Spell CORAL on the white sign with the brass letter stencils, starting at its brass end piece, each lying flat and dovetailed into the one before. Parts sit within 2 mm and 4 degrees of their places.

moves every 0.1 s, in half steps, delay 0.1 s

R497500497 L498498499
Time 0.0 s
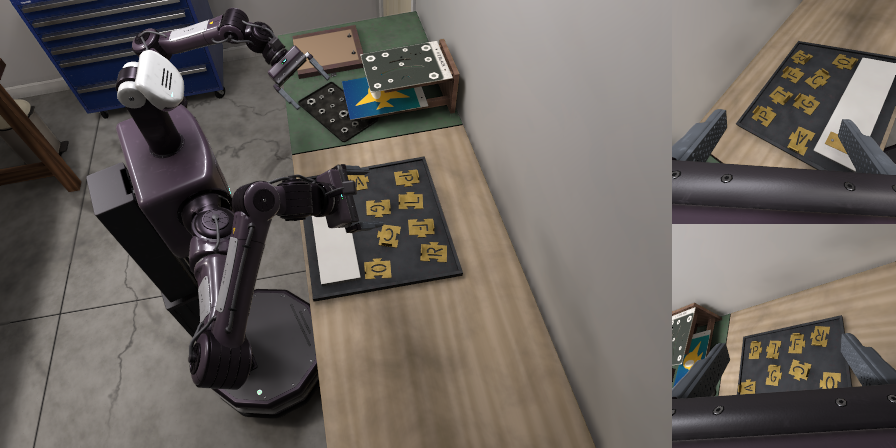C555 R497715413567561543519542411110e425707322 L458739529565554446425533443110e338716568

R498494499 L498494499
R497482500e504482501 L497482500e502484501
R497466500e500466500 L497466500e500466500
R497454497e510462503 L497452497e504462501
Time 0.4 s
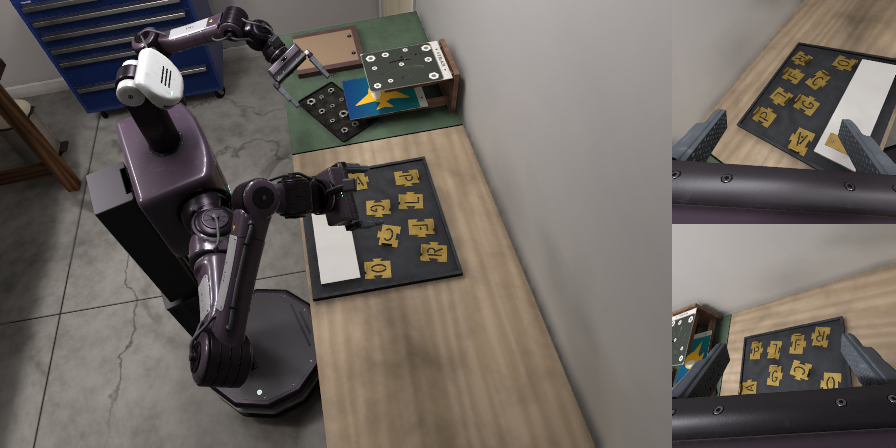C555 R497712413567561543519542411110e426705322 L459736529565554446425533443110e338715568

R497454497e517468504 L495452496e506468502
R497462497e512470502 L497464497e504470501
R498468499e503468500 L500470500e504468501
R498466499e503464500 L498466499e504466501
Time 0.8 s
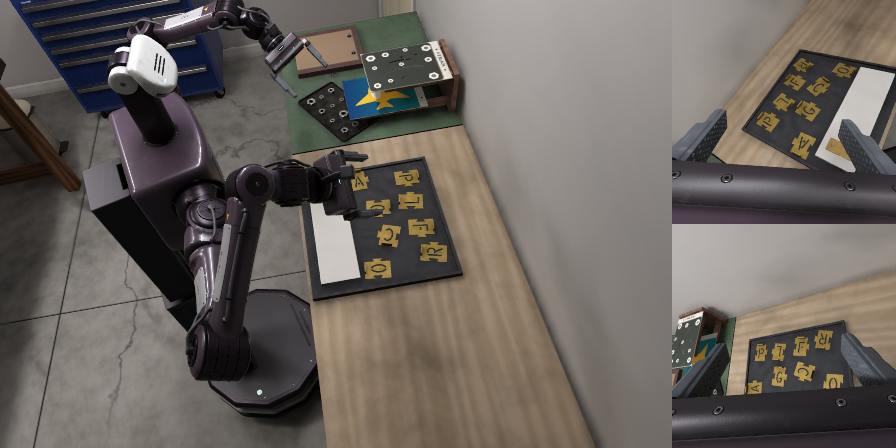C555 R497703413567561543519542411110e427698323 L458727528564554446425533443110e338707568

R498462499e502462501 L496460499e502462501
R496462499e500460500 L496462499e502462501
R496464499e498462499 L498462499e502464501
R497472497e491464498 L498474499e502466501
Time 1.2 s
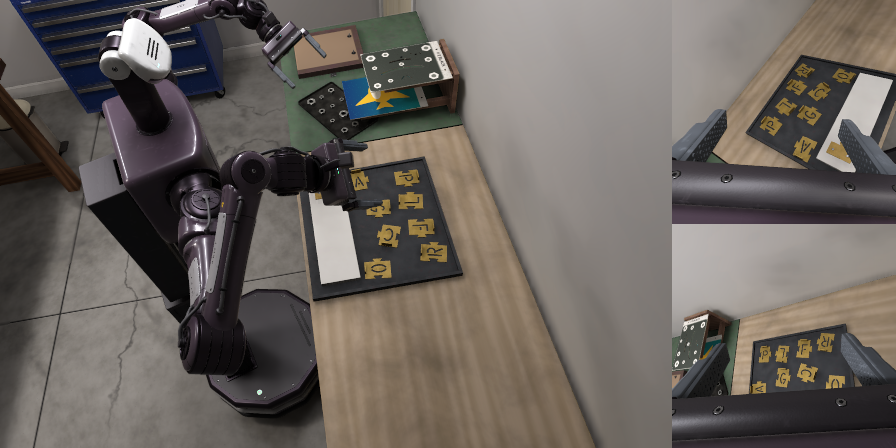C555 R497695413567561543519542411110e427689322 L458718529564554446425533443110e338699568

Re491476498 L498486499e500478500
hold
hold
hold
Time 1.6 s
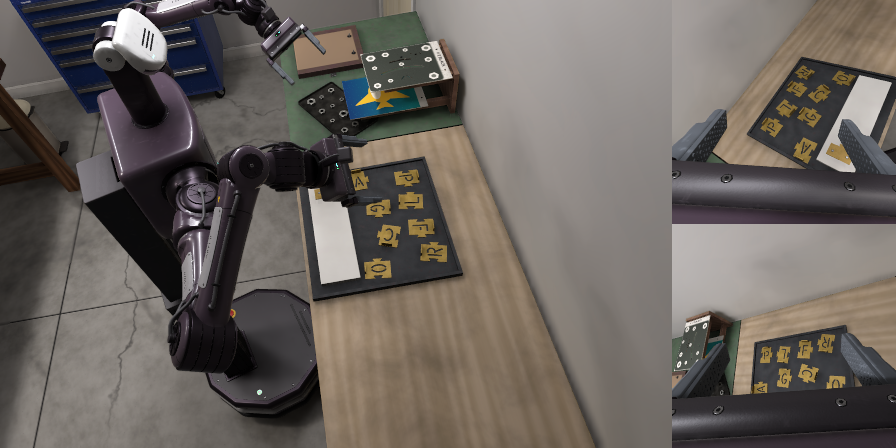C555 R497693412567561543519542411110e425684322 L458716528564554446425533443110e338694568

hold
B500499499
B500495492
R497498497 B500486480
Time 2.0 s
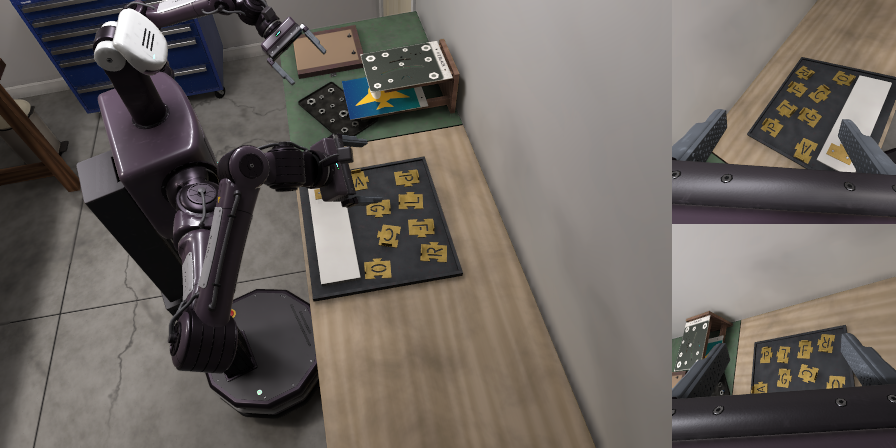C555 R497693412567561543519542411110e425684322 L459716528564554445425533443110e338694568

B499476465
B498467452
B498460442
B498455435
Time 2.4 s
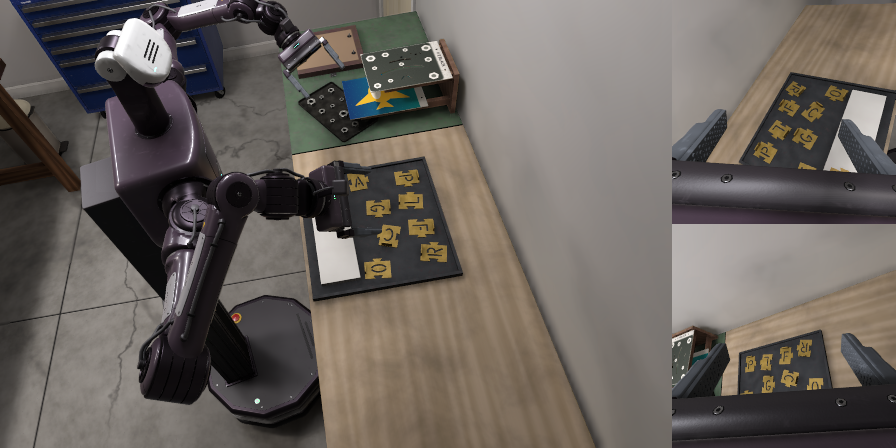C555 R497692388572561534508542409110e416684308 L473716507557553438418533453110e355694562

B497452430
B496452428
B496453430
B497457435
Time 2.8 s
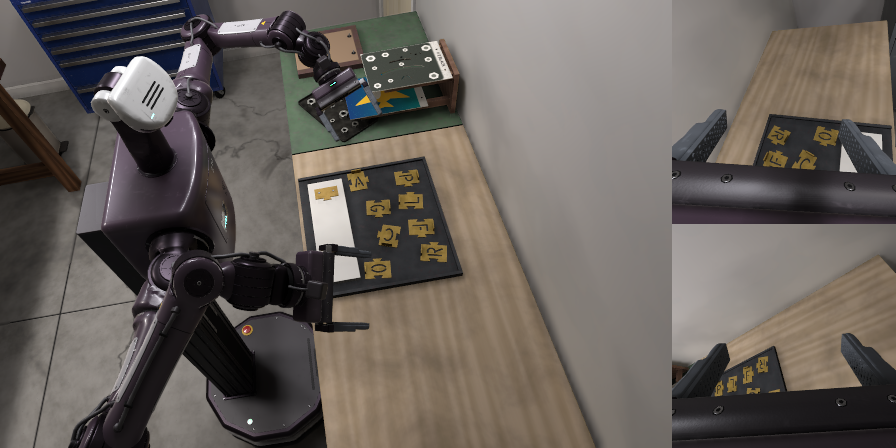C555 R490693340577561519489542410110e395684282 L492716462543554427410533471110e387694543

B497462443
B498469453
B499476465
B500486479
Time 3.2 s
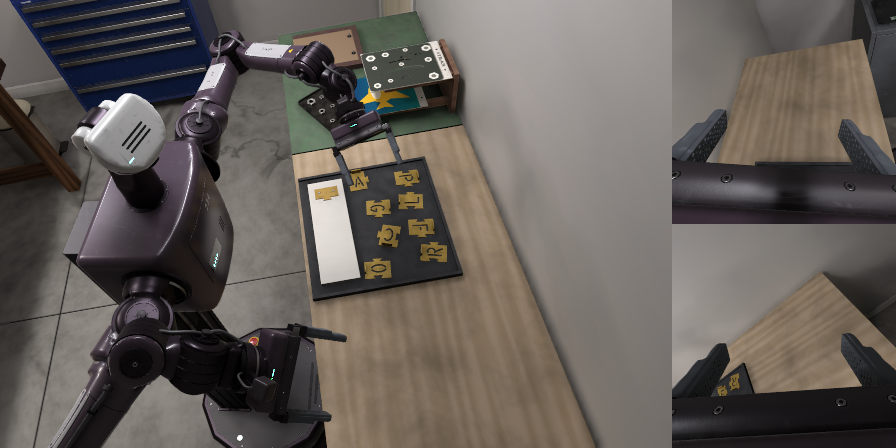C555 R477693306579560506474542413110e373684264 L499716426530554421407533487110e411694522

hold
hold
hold
hold
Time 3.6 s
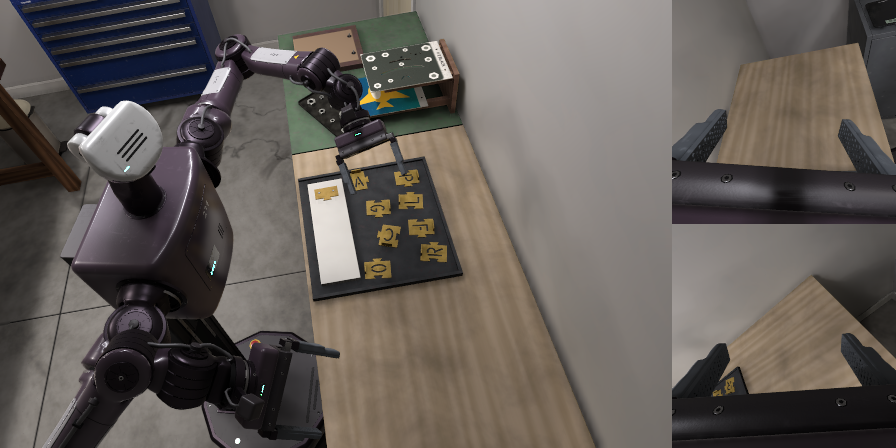C555 R475693304579561504472542414110e369684260 L500716423529554421406533488110e415694517

hold
hold
hold
hold
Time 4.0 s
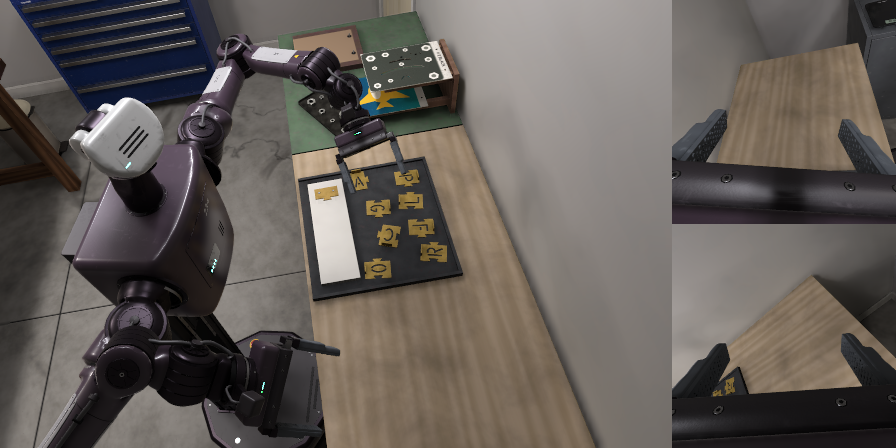C555 R475692303579561504472542414110e368684261 L500716422528554421406533489110e416694517

hold
L498500506
L496508505500498500460
L495534509500492503460
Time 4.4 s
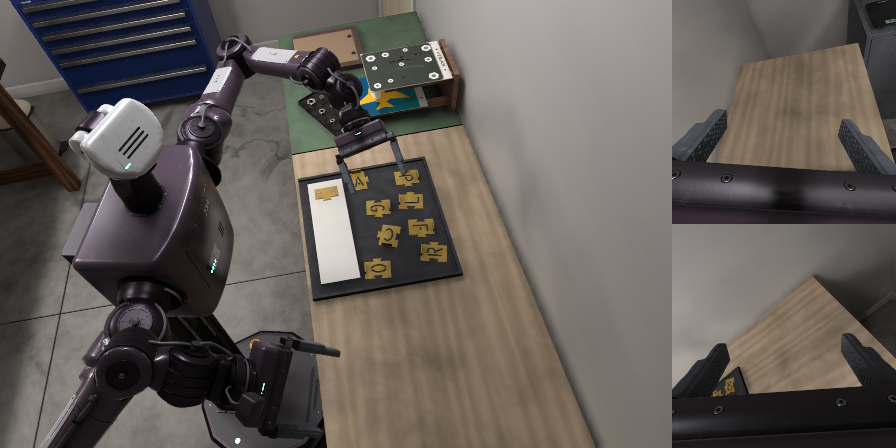C555 R475692303579561504472542414110e368684261 L500716423529554421406533488110e416694517

L495560516502484504460
L492574522502476507500
L493580525502468510460
L494584529502464510460
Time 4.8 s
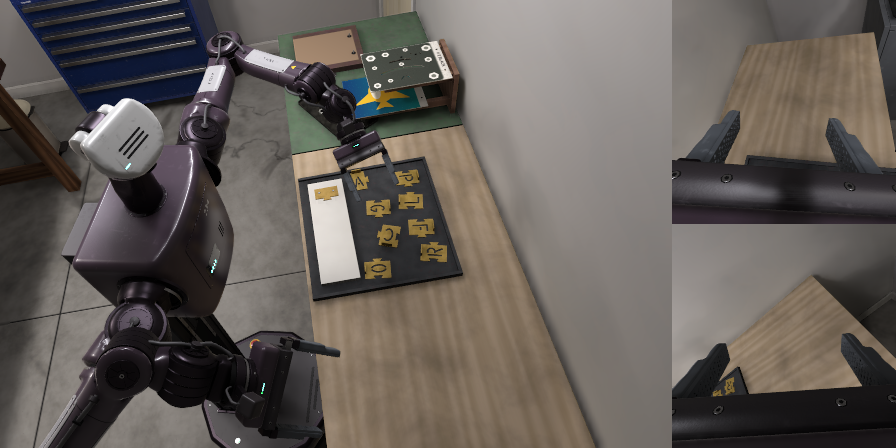C555 R475692303579561504472542414110e368684261 L500730426537556426407529475077e409692518

L494584529502464510460
L494582526501466511461
L494582526501466511500
L494584529500464510500
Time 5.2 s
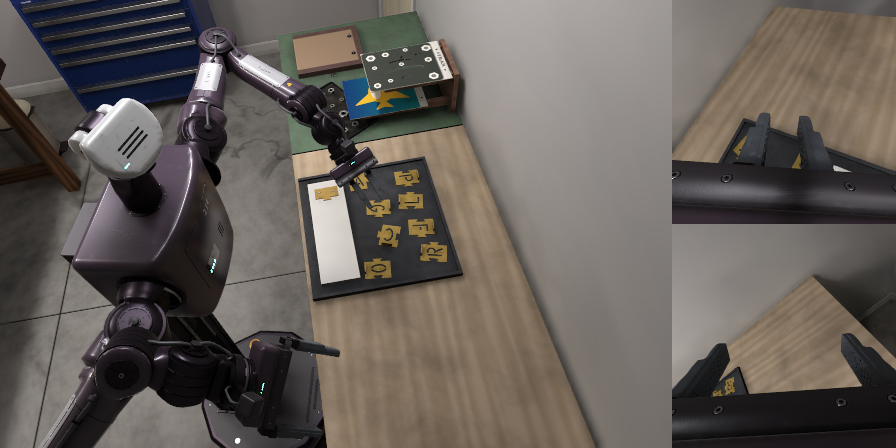C555 R475692303579561504472542414110e368684261 L499749432550561439415522452019e404689518

L493584528500464510500
L491582526498464512500
L491582526497464510500
L492584529497466510500
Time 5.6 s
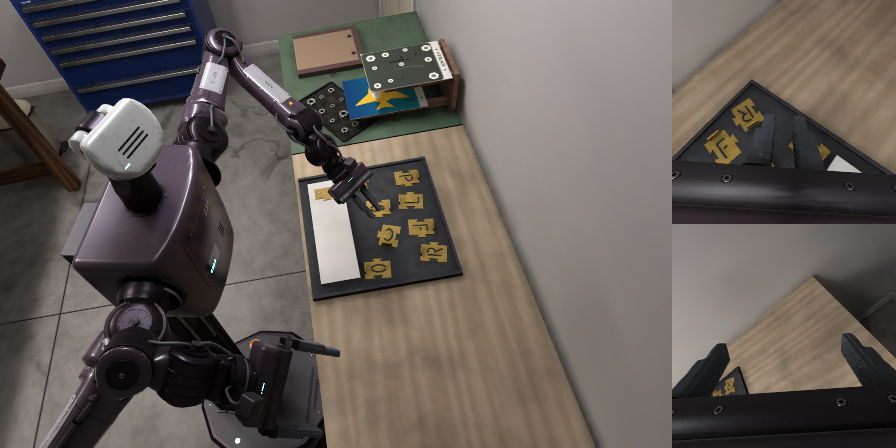C555 R475692303579561504472542414110e368684261 L498768439560565453430514430016e406690518

L492582529497466510500
L491582526495466509500
L494582526495464509500
L497584523495464509500
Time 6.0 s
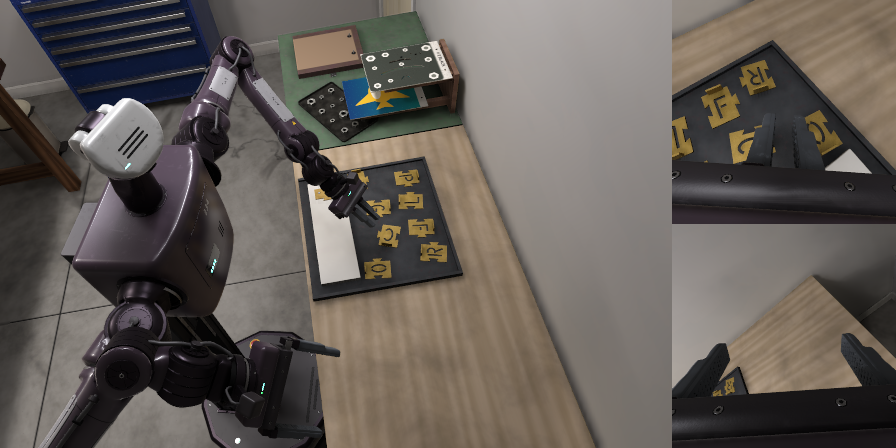C555 R475692303579561504472542414110e368684261 L497786445565569468450507414016e411696518

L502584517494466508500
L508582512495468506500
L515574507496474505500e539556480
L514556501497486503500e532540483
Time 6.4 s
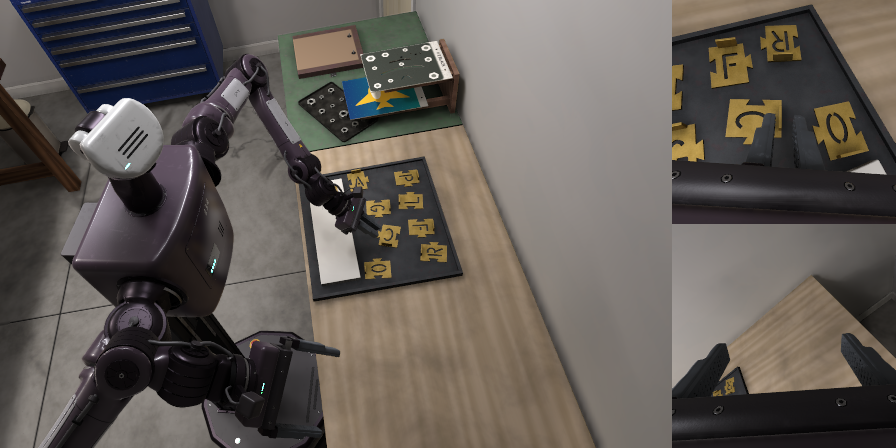C555 R475692303579561504472542414110e368684261 L498805448567572482473501404016e418708515

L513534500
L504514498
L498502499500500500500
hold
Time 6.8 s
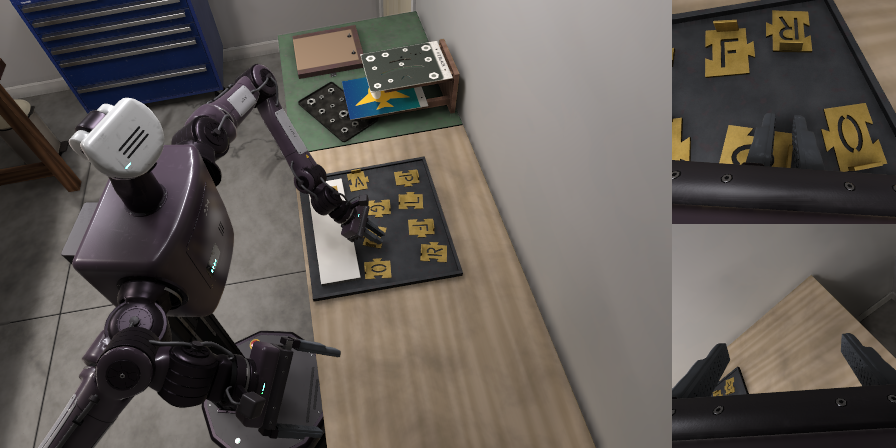C555 R475692303579561504472542414110e368684261 L501812448568572484477500403016e422714513

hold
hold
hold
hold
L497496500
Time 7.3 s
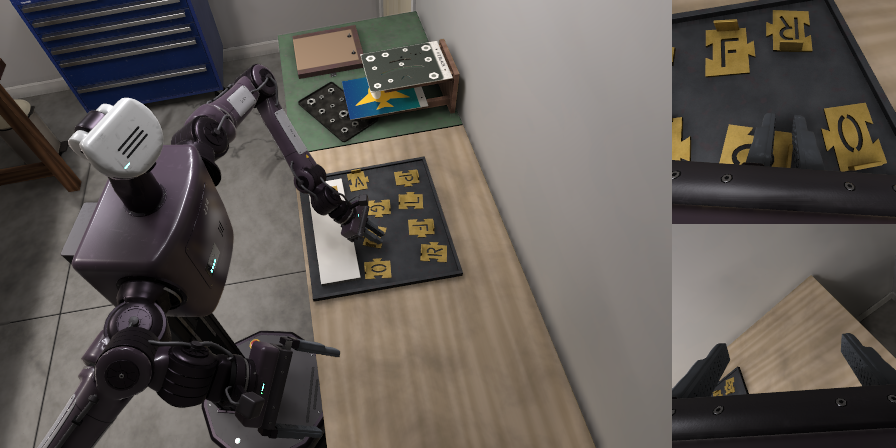C555 R475692303579561504472542414110e368684261 L501812448567572484477500403016e422714513

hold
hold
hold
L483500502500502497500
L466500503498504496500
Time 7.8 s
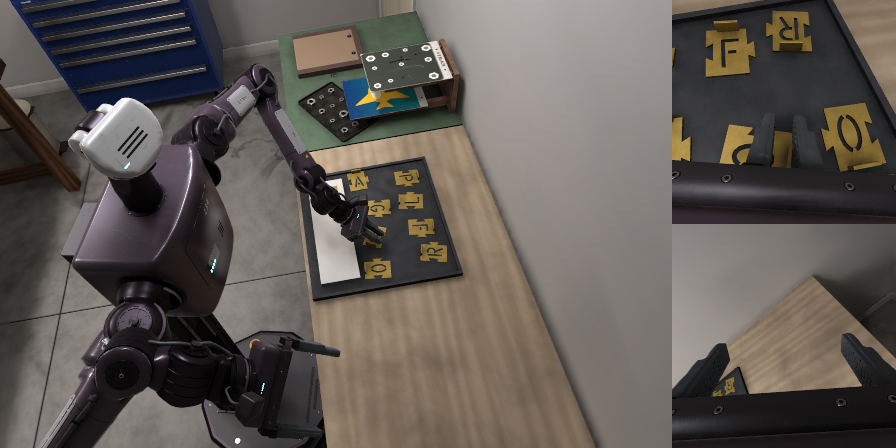C555 R475692303579561504472542414110e368684261 L500812448567572484477500403016e422714513

L455498502499506494500
L455498502498508493500
L462500502498506496500
L475500503500504497500
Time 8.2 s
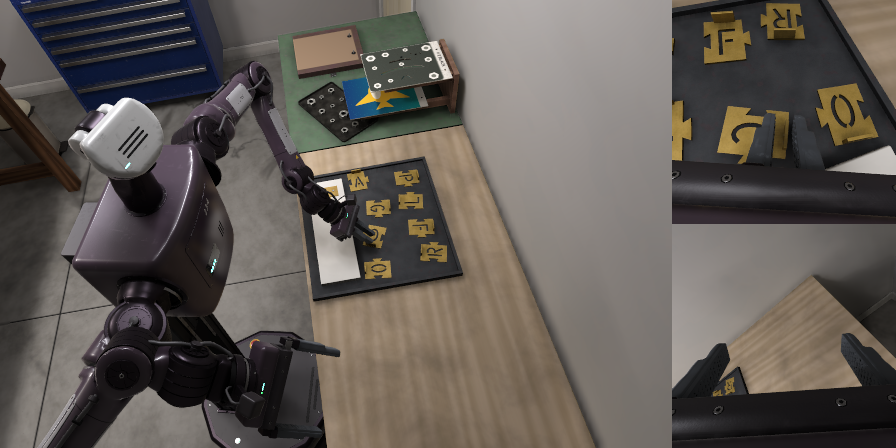C555 R475692303579561504472542414110e368684261 L492812449569569480473500404016e419712514

L487500500
hold
hold
hold
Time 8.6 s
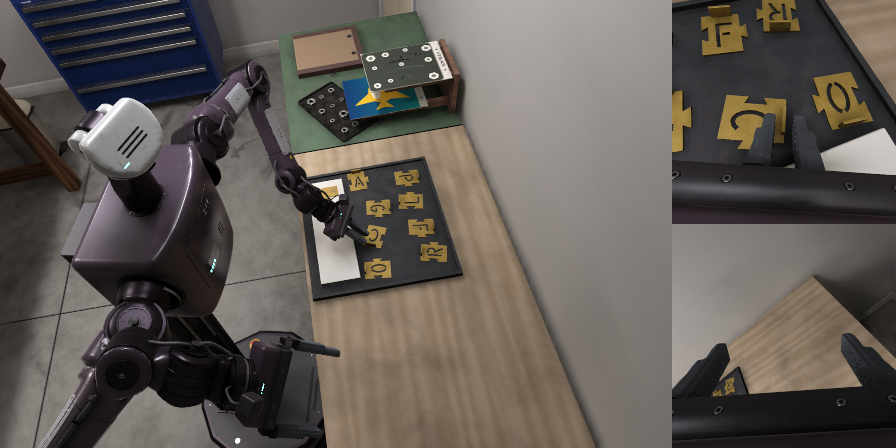C555 R475692303579561504472542414110e368684261 L489812449570568479471500404016e418711515

hold
hold
L496500502
hold
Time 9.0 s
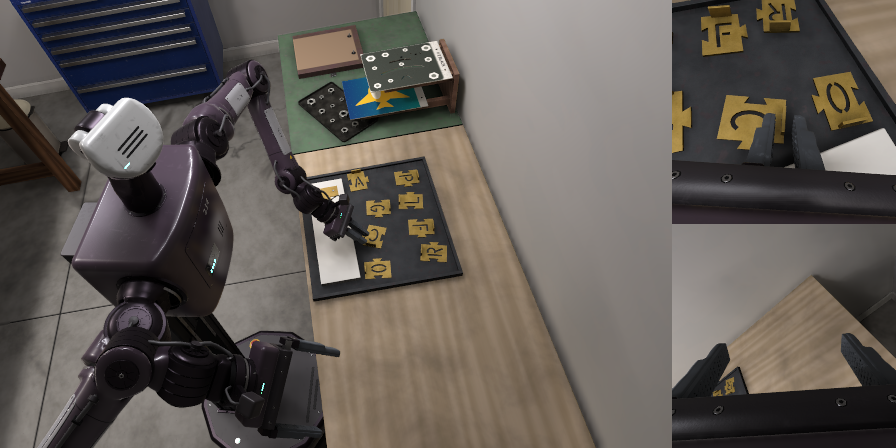C555 R475692303579561504472542414110e368684261 L489812449570568479471500404016e418711515

L497500500
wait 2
L509514495498500499500
L520528491
L522528492
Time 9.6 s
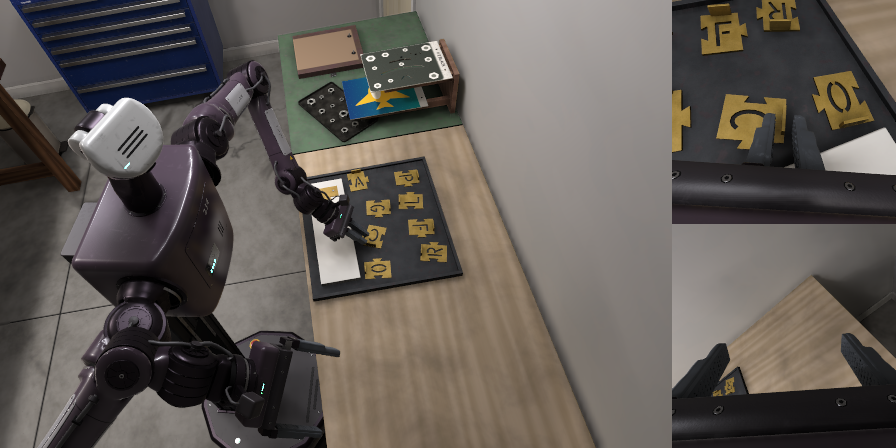C555 R475692303579561504472542414110e368684261 L490813449570568479471500404016e418713514

L518520494
L508510496
L498502499
hold
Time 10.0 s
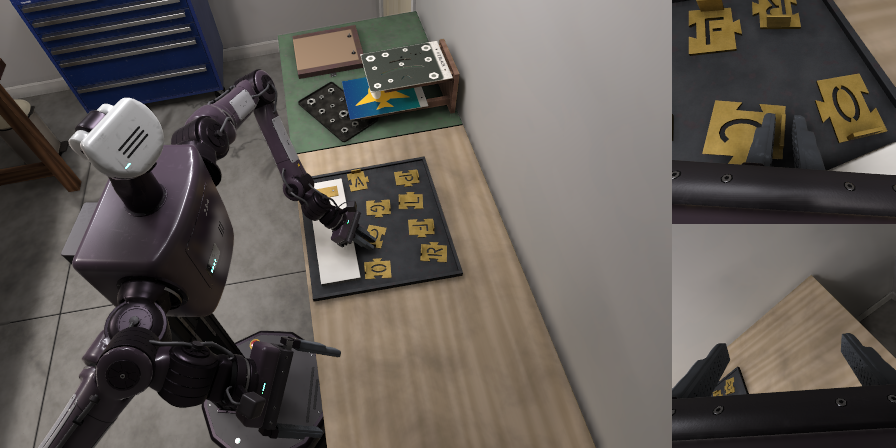C555 R475693303579561504472542414110e368684261 L494818447570568478471500404016e421718512

L497498500500498500484
hold
hold
L497500500
